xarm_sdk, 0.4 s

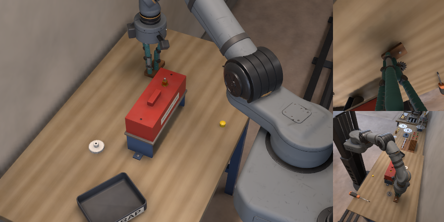R 588 -310 31, 0 0 -100, 13 -99 0, 17. Base. Camera 70 694 1059, 28 -61 -74, -91 -42 0
arm.set_servo_cartesian([588.5, -309.6, 30.8, 179.8, -0.3, 7.5])
arm.set_gripper_position(112)
base.move(0.0, 0.0, 0.0)

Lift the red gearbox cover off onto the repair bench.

arm.set_servo_cartesian([582.2, -298.0, 76.7, 179.8, -0.3, 9.0])
arm.set_gripper_position(278)
